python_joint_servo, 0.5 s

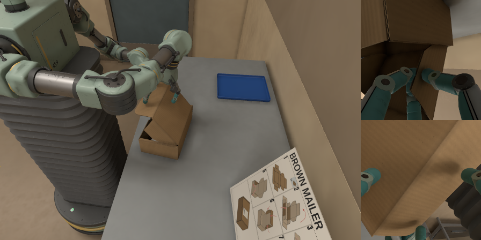R joints 86 8 -84 79 -120 125 31, 448 16 225, -34 1 -94, -94 2 34, 120, tips 0 -68 147, 58 34 147, -59 34 147. L joints 3 39 -23 127 -152 47 99, 466 130 134, 69 -62 -38, 50 78 -37, 4, tips 0 10 145, 7 -3 146, 3 -12 142. Torso joints 429. Base. Camera 632 -672 802, -9 69 -72, 99 14 0
right.servo_j([1.498, 0.142, -1.468, 1.387, -2.088, 2.177, 0.544])
right.gripper.move(0.120)
right.move_thumb(0.000, -0.068, 0.147)
right.move_index(0.058, 0.034, 0.147)
right.move_middle(-0.059, 0.034, 0.147)
left.servo_j([0.046, 0.679, -0.400, 2.216, -2.648, 0.819, 1.736])
left.gripper.move(0.004)
left.move_thumb(0.000, 0.010, 0.145)
left.move_index(0.007, -0.003, 0.146)
left.move_middle(0.003, -0.012, 0.142)
torso.move(0.429)
base.move(0.000, 0.000, 0.000)

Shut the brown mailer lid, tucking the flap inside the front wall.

right.servo_j([1.475, 0.148, -1.458, 1.384, -2.087, 2.169, 0.573])
right.move_index(0.058, 0.034, 0.146)
left.servo_j([0.052, 0.687, -0.408, 2.204, -2.616, 0.806, 1.728])
left.gripper.move(0.038)
left.move_thumb(0.000, -0.019, 0.124)
left.move_index(-0.028, 0.016, 0.110)
left.move_middle(0.026, 0.014, 0.115)
